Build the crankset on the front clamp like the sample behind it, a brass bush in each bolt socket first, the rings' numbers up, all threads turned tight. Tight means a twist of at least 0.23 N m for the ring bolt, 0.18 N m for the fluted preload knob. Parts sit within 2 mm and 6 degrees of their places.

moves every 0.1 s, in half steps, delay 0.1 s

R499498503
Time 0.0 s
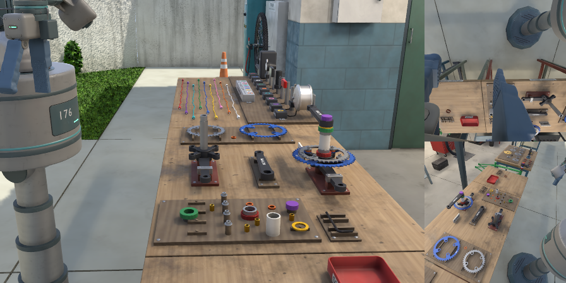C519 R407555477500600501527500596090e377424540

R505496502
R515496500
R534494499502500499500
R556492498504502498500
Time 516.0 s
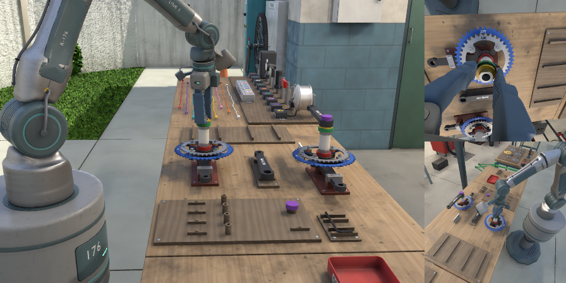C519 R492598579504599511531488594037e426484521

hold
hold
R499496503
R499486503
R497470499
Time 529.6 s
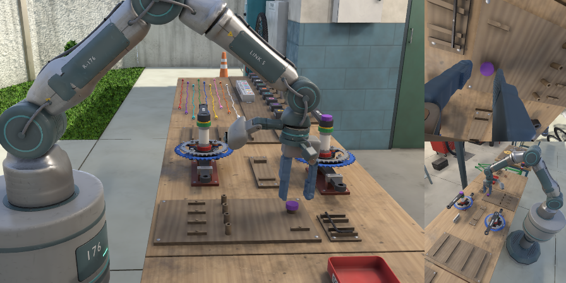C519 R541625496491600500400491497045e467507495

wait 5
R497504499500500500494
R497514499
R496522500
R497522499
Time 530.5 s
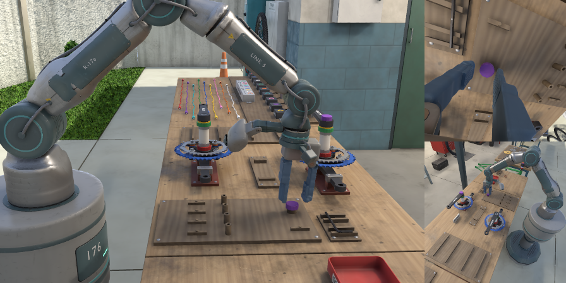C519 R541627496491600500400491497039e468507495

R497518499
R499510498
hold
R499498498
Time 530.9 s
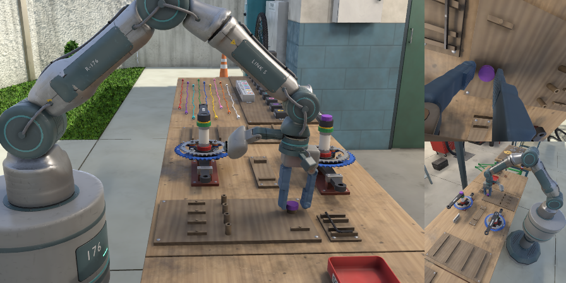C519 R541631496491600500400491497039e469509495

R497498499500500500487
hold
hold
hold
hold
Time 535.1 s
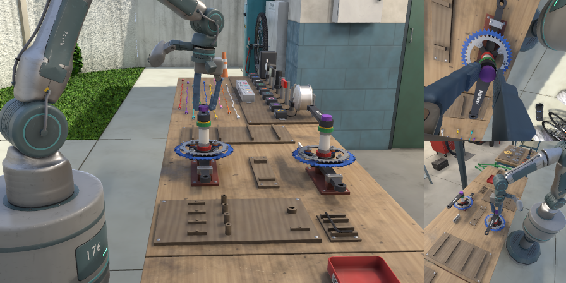C519 R487589574489599499401489497030e426484521

R497508499
R497506499
R497508499
R497508499
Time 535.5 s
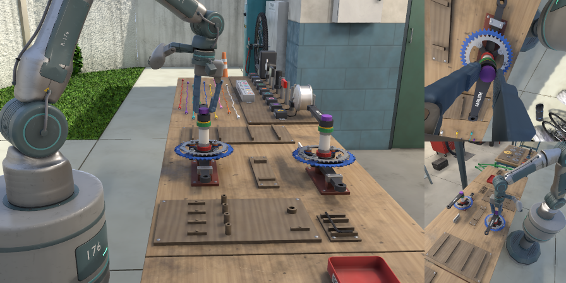C519 R487591574489599499401489497030e427484521

hold
R497498499
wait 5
R496498502500524500500
R498498505500550500500
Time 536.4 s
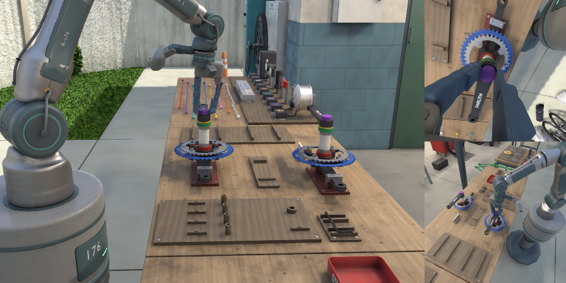C519 R487592574489599499401489497030e427485522

R499498509500576500500
R502498510502590499500
R502498510502590499500
R503498507502578499516
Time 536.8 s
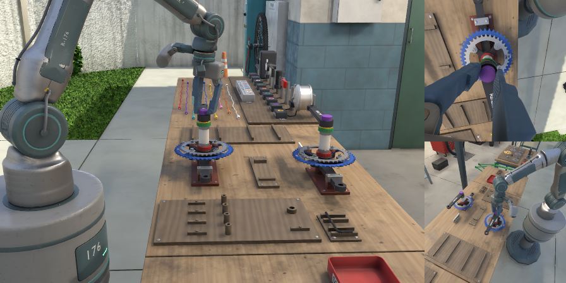C519 R487592576490599504412490545030e427484521

R502498504500546500500
R498498501500516500500
hold
hold
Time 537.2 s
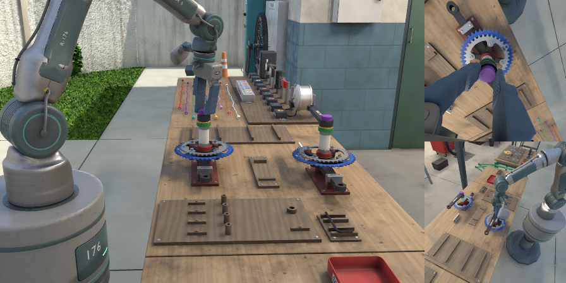C519 R488592577493599507434490575030e426484520

hold
hold
hold
R497496499
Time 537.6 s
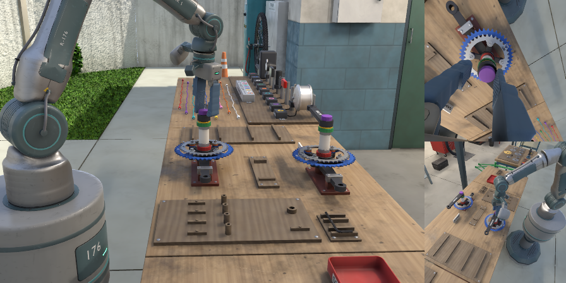C519 R488592578493599507434490574046e426484520

R496496502
R491496499499500498500
R477496486492500490500
R469496472486500486500
R480494472489500489500
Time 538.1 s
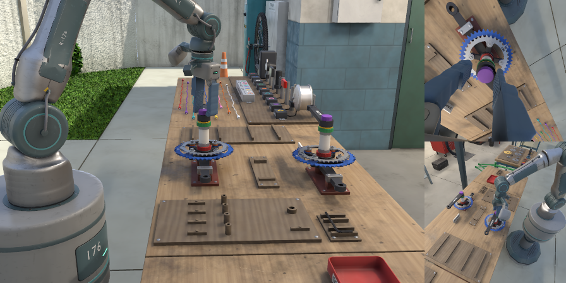C519 R487592577495600505434493574046e424483520

R506496484
R543498519
R562500550
R550500546
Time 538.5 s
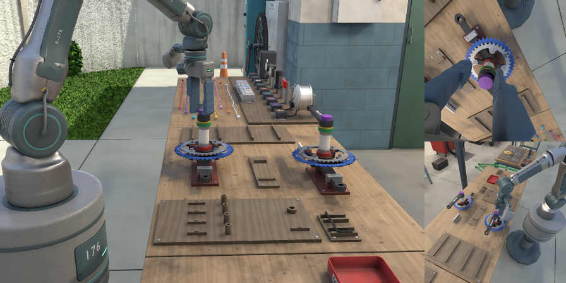C519 R486591575499600500433500574046e423483520

R508500518499500498500
R455496475
R430494447
R453494450
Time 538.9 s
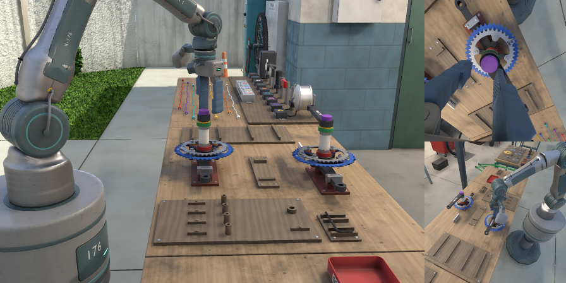C519 R492592581499600499433500574046e425484523

R499498477
R544500523
R564500554
R550500546
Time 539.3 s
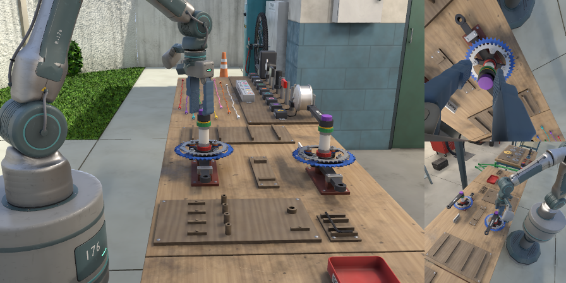C519 R486591575500600500433500574046e423483520

R508500518
R455496475
R430494447
R455494449
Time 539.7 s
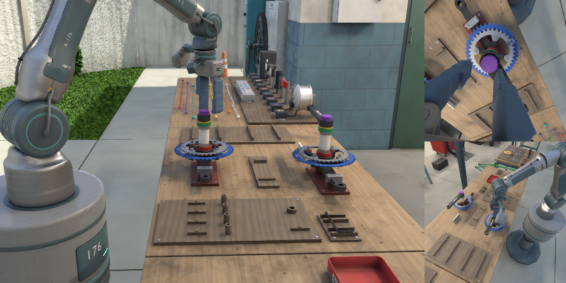C519 R490592580499600499433500575046e425484523

R499498477
R544500523
R564500554
R550500548
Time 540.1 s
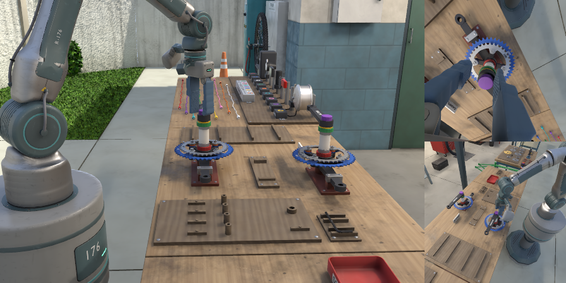C519 R486591575500600500433500574046e423483520

R508500518
R457496475
R432494446
R455494449
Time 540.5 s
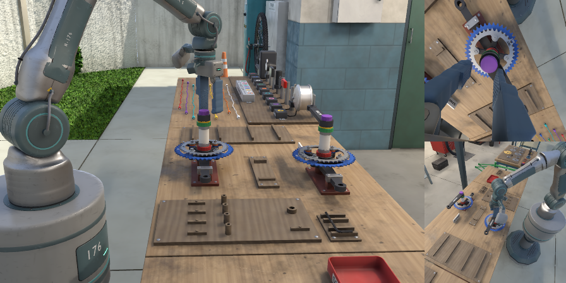C519 R490592580499600499433500575046e425484523

R497496477
R542500524
R565500553
R556500542
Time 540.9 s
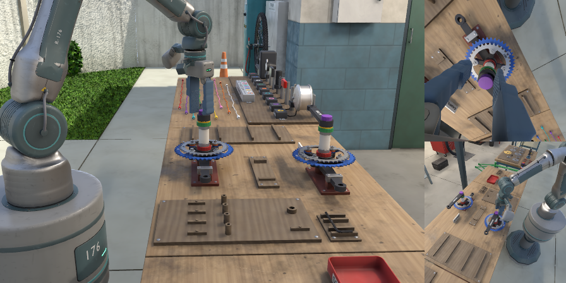C519 R486591575500600500433500574046e423483520

R527500513
hold
hold
R489496505
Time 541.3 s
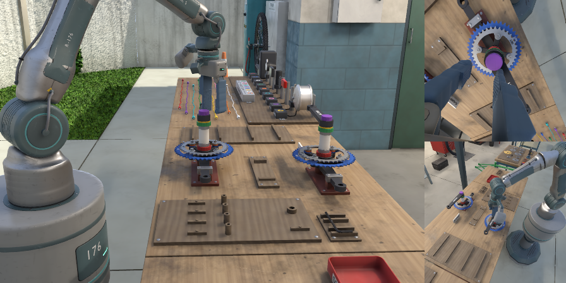C519 R494592581499600499433500575046e428486525

R478496505
R451496477
R435496447
R456496447
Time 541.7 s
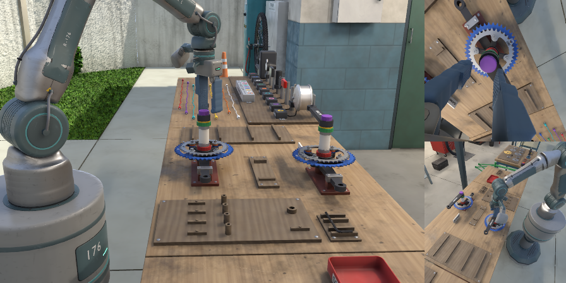C519 R491592581500600499433500575046e425484523

R498496475
R542500524
R564500556
R550500548
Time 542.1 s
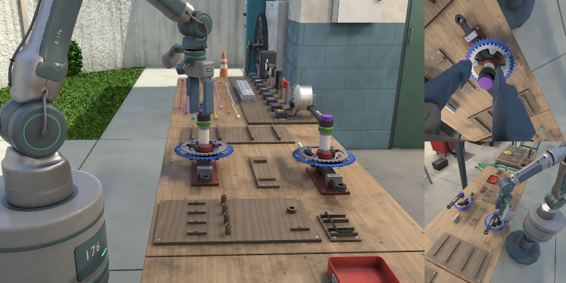C519 R486591575500600500433500574046e423483520

R508500518
R457496475
R432494446
R453494450
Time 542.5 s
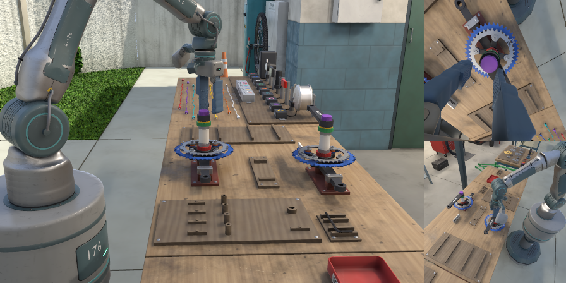C519 R492592581499600499433500574046e425484523

R497498477
R544500523
R564500554
R550500548
